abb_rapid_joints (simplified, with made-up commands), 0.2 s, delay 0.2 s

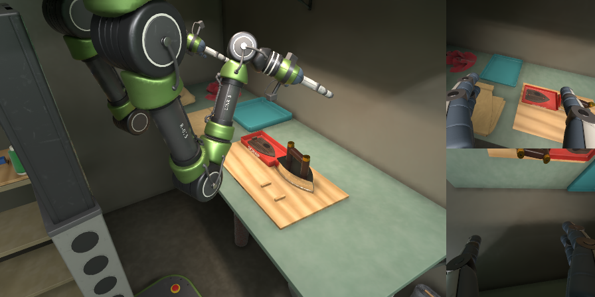R joints -14 9 142 -52 -99 -89, 552 -220 1333, 82 0 -57, 0 100 0, 126, tips 0 -75 146, 12 74 146, -12 74 147. L joints 14 9 142 52 -100 90, 550 223 1334, 82 0 -58, 0 -100 1, 126, tips 0 75 145, 12 -74 147, -12 -74 147. Torso joints 804. Base. Camera -109 -708 1646, 49 68 -55, 79 -61 -4
T_ROB_R: MoveAbsJ [-14.0,8.7,142.0,-51.9,-99.3,-88.6], v10, fine, tool0;
T_ROB_R: g_MoveTo 126.1;
T_ROB_R: Set_thumb [0.0,-74.9,145.8];
T_ROB_R: Set_index [11.5,74.2,146.3];
T_ROB_R: Set_middle [-11.5,73.9,146.7];
T_ROB_L: MoveAbsJ [14.3,8.9,142.3,52.3,-99.5,89.5], v10, fine, tool0;
T_ROB_L: g_MoveTo 126.1;
T_ROB_L: Set_thumb [0.0,75.2,145.4];
T_ROB_L: Set_index [11.5,-74.1,146.5];
T_ROB_L: Set_middle [-11.5,-74.1,146.5];
Set_torso [803.8];
Set_base [0.0,0.0,0.0];

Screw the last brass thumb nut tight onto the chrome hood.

Stop;
